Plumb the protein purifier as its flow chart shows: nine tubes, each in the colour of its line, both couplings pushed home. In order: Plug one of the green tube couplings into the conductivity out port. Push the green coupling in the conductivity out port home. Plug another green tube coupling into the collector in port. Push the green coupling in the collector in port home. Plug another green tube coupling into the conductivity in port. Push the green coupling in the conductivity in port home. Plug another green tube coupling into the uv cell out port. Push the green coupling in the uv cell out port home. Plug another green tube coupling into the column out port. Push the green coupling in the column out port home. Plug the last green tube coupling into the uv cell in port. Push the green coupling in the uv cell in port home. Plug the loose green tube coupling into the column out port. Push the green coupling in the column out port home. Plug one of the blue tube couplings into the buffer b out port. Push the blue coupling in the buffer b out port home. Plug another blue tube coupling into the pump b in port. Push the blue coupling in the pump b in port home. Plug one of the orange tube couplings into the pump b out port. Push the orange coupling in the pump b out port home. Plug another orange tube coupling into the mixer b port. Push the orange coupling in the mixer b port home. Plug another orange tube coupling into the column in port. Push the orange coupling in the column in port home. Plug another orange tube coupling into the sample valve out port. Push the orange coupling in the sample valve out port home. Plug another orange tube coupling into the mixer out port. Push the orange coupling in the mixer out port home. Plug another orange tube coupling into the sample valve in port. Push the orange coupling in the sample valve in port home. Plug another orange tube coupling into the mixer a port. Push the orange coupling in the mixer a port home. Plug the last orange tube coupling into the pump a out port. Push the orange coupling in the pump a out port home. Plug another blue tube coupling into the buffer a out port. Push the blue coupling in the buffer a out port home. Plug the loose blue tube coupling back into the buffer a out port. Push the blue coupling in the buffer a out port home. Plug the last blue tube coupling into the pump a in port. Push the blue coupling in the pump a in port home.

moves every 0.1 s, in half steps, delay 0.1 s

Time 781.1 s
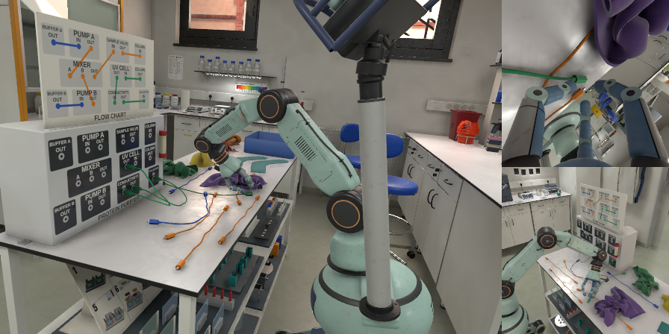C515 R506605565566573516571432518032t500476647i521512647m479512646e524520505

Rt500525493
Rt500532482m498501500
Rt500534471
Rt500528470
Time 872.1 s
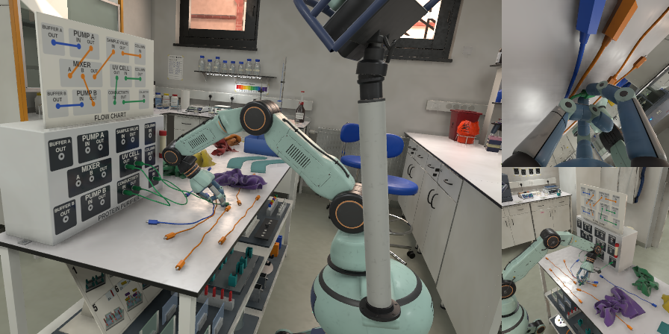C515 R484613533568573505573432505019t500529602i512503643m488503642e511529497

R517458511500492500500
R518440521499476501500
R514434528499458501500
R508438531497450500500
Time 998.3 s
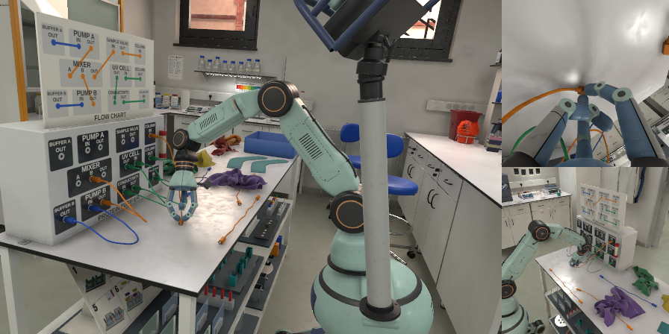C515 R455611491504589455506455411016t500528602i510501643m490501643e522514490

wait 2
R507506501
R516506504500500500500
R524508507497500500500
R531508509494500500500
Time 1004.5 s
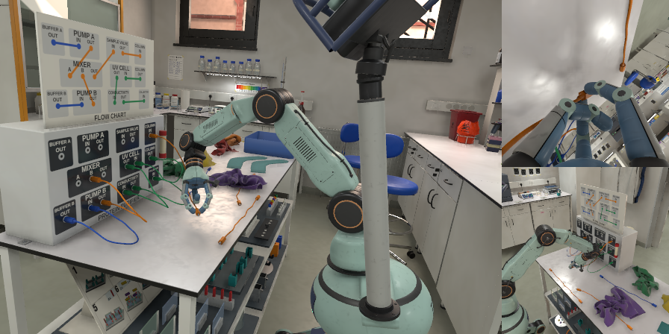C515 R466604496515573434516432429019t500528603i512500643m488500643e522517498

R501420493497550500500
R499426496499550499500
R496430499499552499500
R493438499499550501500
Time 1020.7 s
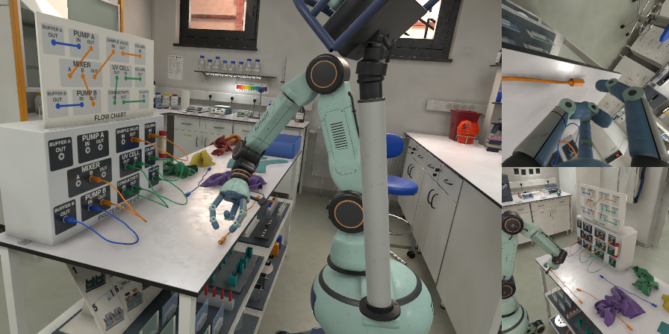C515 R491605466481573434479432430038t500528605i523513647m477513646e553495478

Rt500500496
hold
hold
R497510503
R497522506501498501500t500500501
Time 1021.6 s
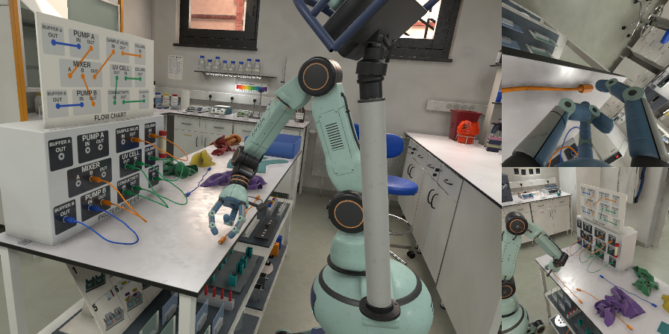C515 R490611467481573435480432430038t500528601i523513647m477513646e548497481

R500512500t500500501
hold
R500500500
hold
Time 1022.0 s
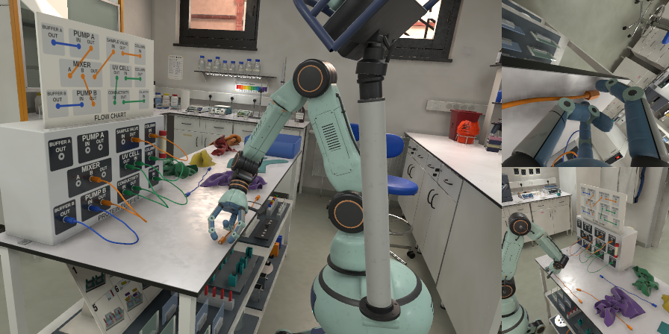C515 R490614468481573435480432430038t500528602i523513647m477513646e546498483

Ri492495500m509495500
Ri482490494m518490494
Ri481489492m519490493
Ri480488487m520487487
Ri480488486m520488486
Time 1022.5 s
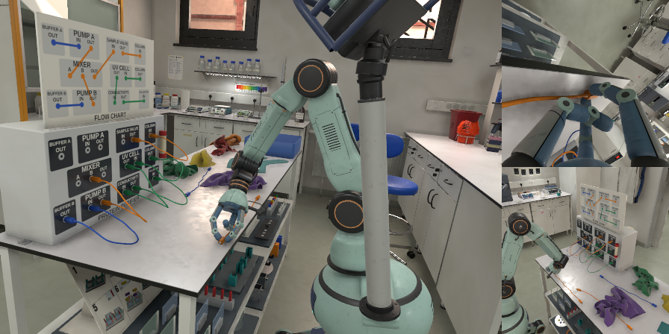C515 R490614467481573435480432430023t500528603i513508645m487508645e546498482

Ri480489486m520488486
Ri479491485m521491485
Ri479492485
Ri479493486
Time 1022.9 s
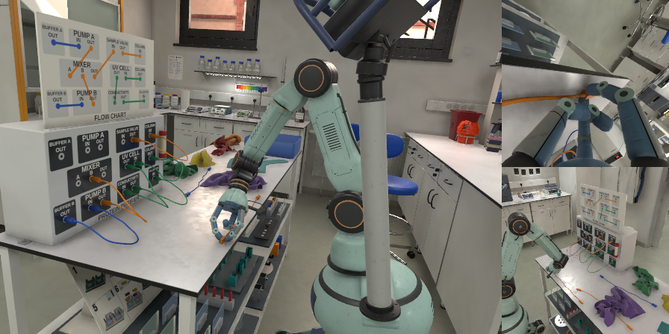C515 R490614467481573435480432430019t500528603i512503643m488503643e546498482

hold
hold
R497484486
R493462470501504499500
R485436453501512499500
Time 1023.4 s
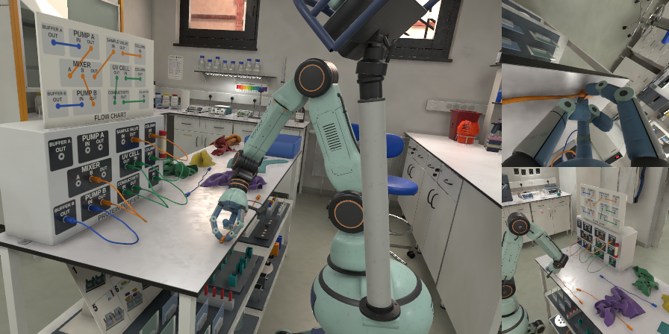C515 R490612466481573435480432430019t500528602i512500642m488500642e547497481

R479418442500522500500
R475412440500528500500
R471410442500532500500
R468410447500536500500
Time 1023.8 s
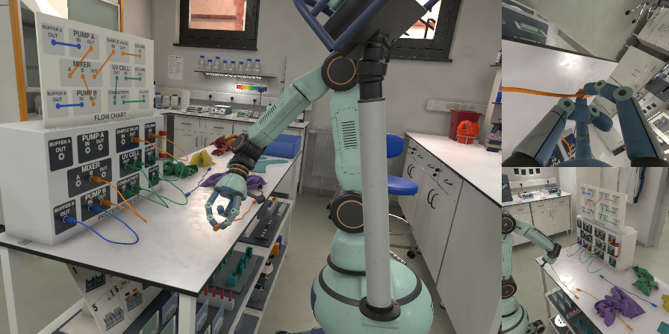C515 R485596455472574439469433433019t500528603i512499641m488499641e564492473

R468412453500536500500
R469418460500534500500
R468424470500534500500
R466432480499532501500
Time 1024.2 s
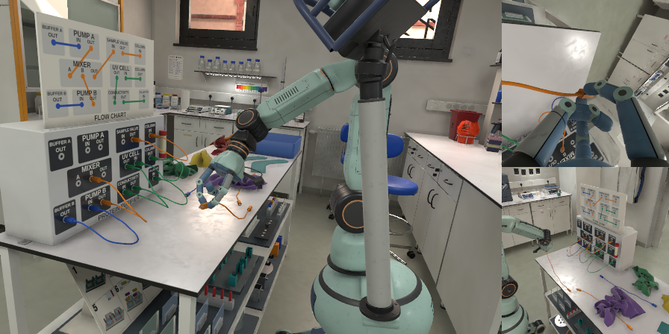C515 R478577445458575449453434442019t500528603i512499641m488499641e581490471

R460434488499532501500
R452440505500536500500
R440446525500540500500
R429462548500542500500
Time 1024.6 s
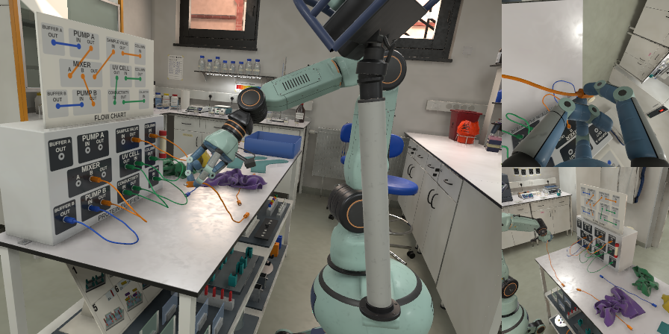C515 R468561444445575463438433458018t500528602i511499641m488499641e585490475

R423482565500546500500
R420500573500548500500
R420512573501548501500
R419524572501546501500
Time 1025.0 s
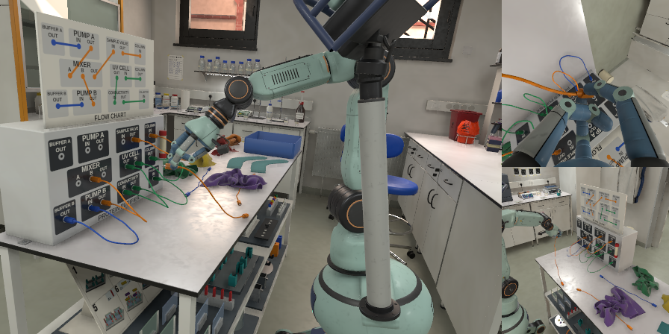C515 R453558456437575480428434478018t500528603i511499641m488499641e577490474

R416532569500544500500
R416540563500540500500
R416544558503538500500
R415546553503536500500
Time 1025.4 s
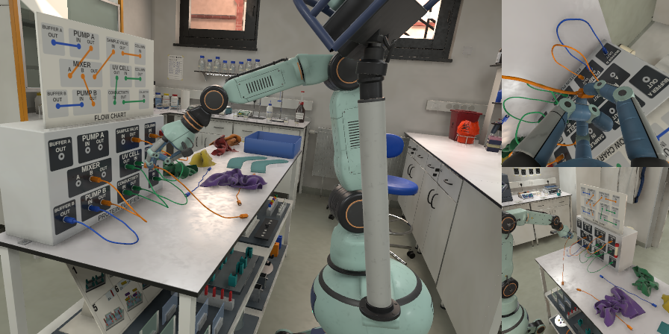C515 R433565473434575503425434504018t500528602i511499641m488499641e555494473

R411548549500532500500
R415544542500524500500
R422538532501516501500
R440528522501508501500
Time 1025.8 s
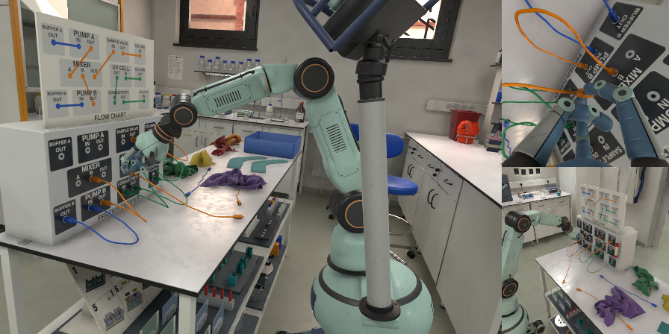C515 R414574482437576516427435519018t500528603i511499641m488499641e535502473

R456520515
R476510510
hold
hold
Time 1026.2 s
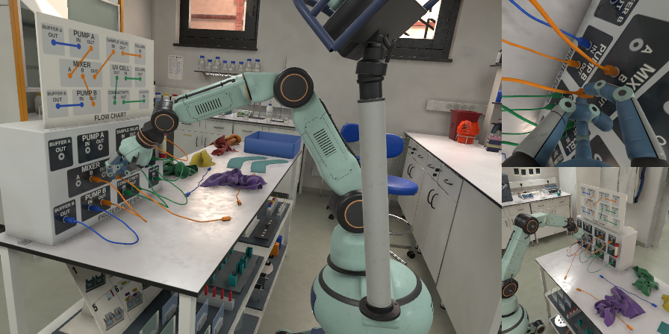C515 R406577485437576518427435521018t500528603i511499641m488499641e529506473

hold
hold
hold
R499500501499502496500
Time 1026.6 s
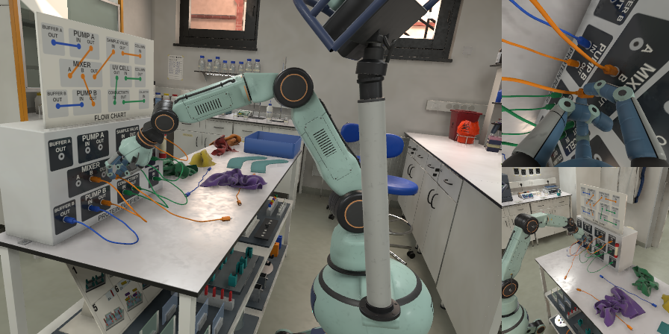C515 R406577485437575518428434520018t500528602i511499641m488499641e529506473

R497498503497502489500
R496500504496500484500
R497500503494500486500
R497498503496500487500
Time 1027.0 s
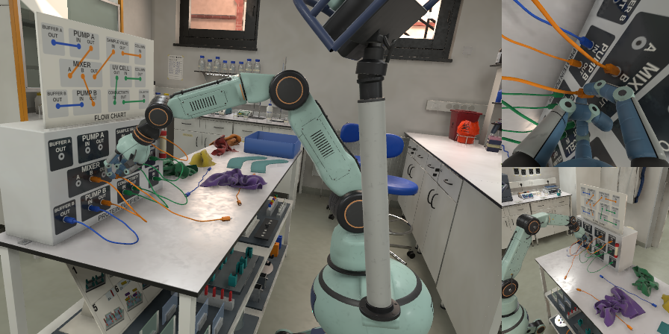C515 R406577486444581516422442523018t500528603i511499641m488499641e526508473

R496498501496500487500
hold
R496500501
R486498506
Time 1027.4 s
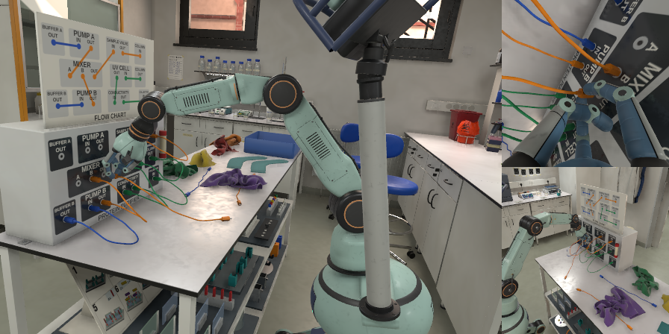C515 R405577486449585514419447524018t500528602i511499641m488499641e523510474

R472500508
R470500510
R476498507
R483496506
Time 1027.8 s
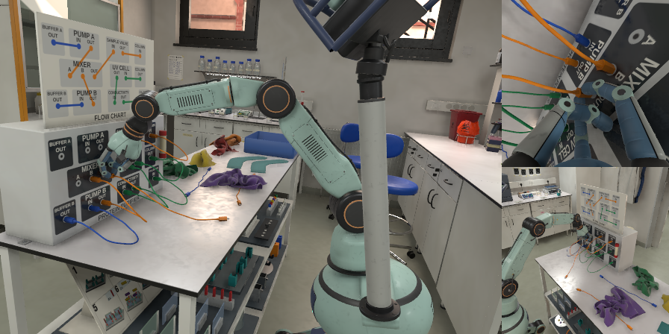C515 R401577487449585514418447524020t500528603i511495640m488495640e519514474

R486498506
hold
R493500501
R501500499
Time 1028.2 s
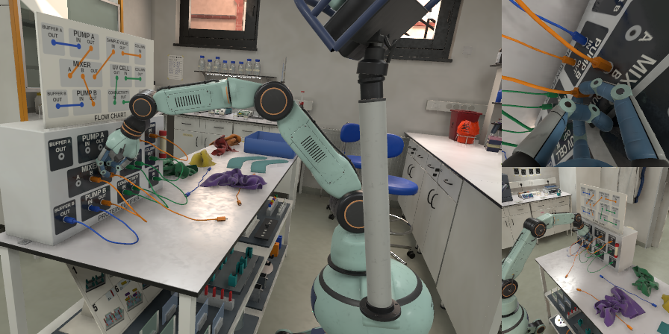C515 R400576488449585514418447524021t500528602i511492639m488492639e517515474

R509500497
hold
R504498499
hold
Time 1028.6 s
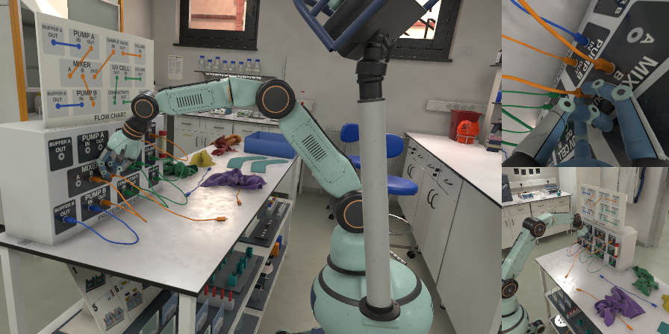C515 R401577487449585514419447524019t500528602i511496640m488496640e519514474

hold
Ri497502498m503502498
Ri510506498m490506498
Rt500500499
Ri511506499m490506498
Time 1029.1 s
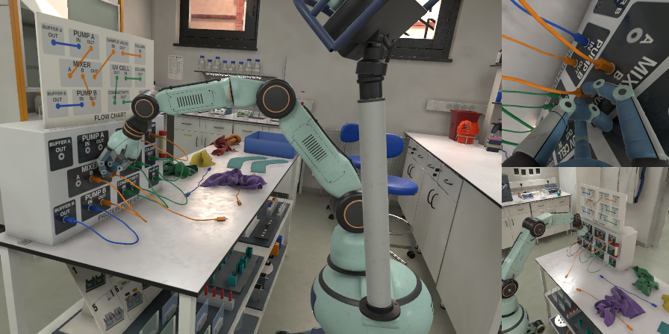C515 R401576487449585514419447524021t500528603i513498639m487497639e519514474

Ri505507505m495507505
Rt500500501i497505505m503506505
Rt500500501i493504504m507504504
Ri496503504m505503504
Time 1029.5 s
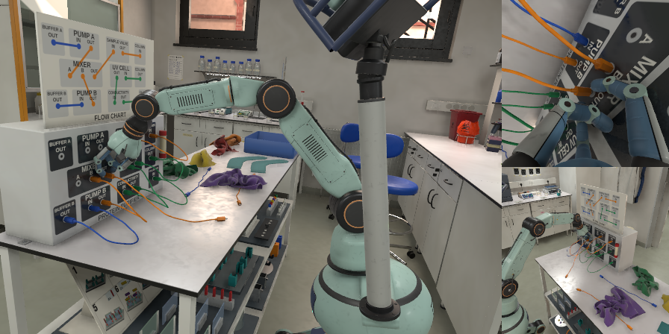C515 R401576487449585514419447524033t500528602i522506642m478506642e519514474

Ri498502503
Rm500501503
hold
hold
R507474499t500488520i500501500m500501500
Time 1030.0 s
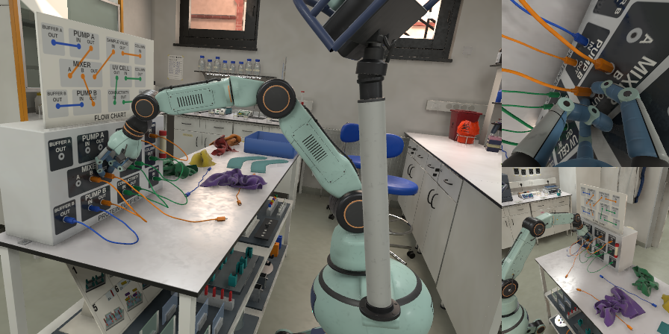C515 R401576487449585514419447524029t500528603i517509646m483509647e519514474

R514450497t500452543i504503501m496503500
R520454494497502503500t500459535i504503500
R524470493491504508500t500466520i503502500m497502500
R527480493483508520500t500483506
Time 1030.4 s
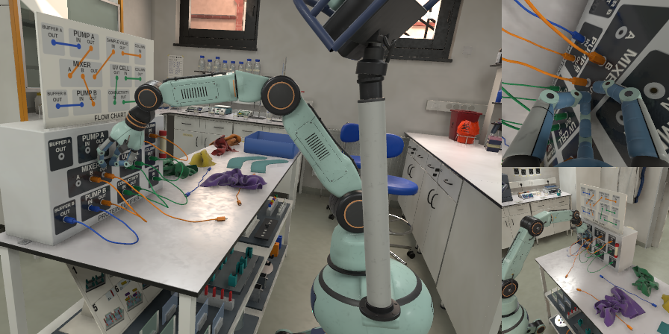C515 R404569487448584514420446525019t500493640i519511647m480511647e523511474

R530478493474514531500
R533478493467520538500
R530482493464524541500
R521496493464526541500
